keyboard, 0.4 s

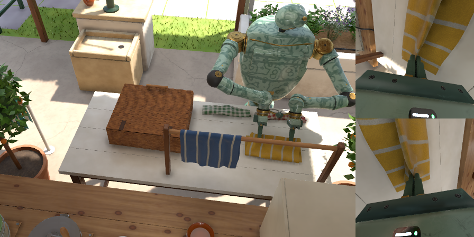R 451 1398 1176, -6 87 -48, -13 -48 -86, 2. L 619 1399 1147, -8 83 -55, 11 55 83, 2. Base. Camera 1474, 0 73 68, 100 0 0

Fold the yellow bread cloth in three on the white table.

R> d4 f28 w25 i2 L> d3 f29 w25 i1
